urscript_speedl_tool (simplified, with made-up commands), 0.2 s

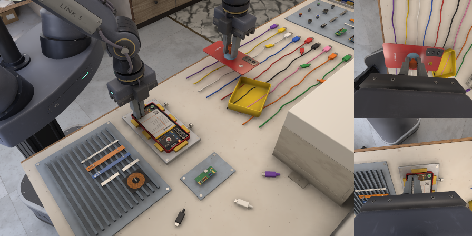R -126 543 509, 0 100 0, 77 0 64, 3. L 134 493 694, 0 100 0, 64 0 -77, 18. Camera 1372, -3 75 67, 100 5 0

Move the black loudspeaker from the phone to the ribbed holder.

right: speedl(in_tool([0.000, 0.000, 0.000, 0.00, 0.00, 0.00]), a=5)
right: rq_move(255)
left: speedl(in_tool([0.000, 0.000, 0.000, 0.00, 0.00, 0.00]), a=5)
left: rq_move(254)
